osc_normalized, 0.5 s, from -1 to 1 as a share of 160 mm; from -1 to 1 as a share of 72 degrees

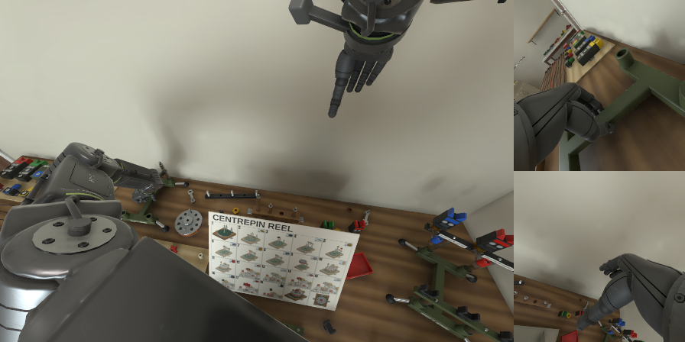R 472 58 1409, 0 0 -100, 100 0 0, 81, tips 13 -10 103, 18 89 104, 3 90 105, -11 90 102, -24 88 86. L 292 670 854, 1 -1 -100, 32 -95 1, 17, tips 17 -20 105, 17 -50 105, 3 -50 104, -9 -36 47, -18 -36 42. Base. Head 28 50. Camera 125 38 1586, 56 30 -77, 47 -88 0

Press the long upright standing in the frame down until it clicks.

[0.000, 0.002, 0.000, 0.000, 0.000, 0.000, -1.00, 0.000, 0.000, 0.000, 0.000, 0.000, 0.000, 0.000, 0.000, 0.000, 0.000, 0.000, 0.000, 0.000, 0.000, 0.000, 0.015, -0.010, -0.001, -0.003, -0.003, -0.003, 0.94, 0.000, 0.000, 0.000, 0.000, 0.000, 0.000, 0.000, 0.000, 0.000, 0.000, 0.000, 0.000, 0.000, 0.000, 0.000, -0.002, 0.001, 0.001, 0.000, 0.000]
